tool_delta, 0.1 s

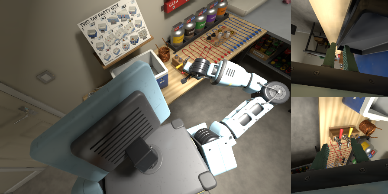R 159 715 524, -8 86 50, -80 -36 49, 50. L -90 1010 491, 68 66 32, -44 2 90, 18. Base. Camera 1079, -14 87 46, 99 16 0

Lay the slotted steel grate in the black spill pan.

R500500500 L476478477500499501500 B500500500
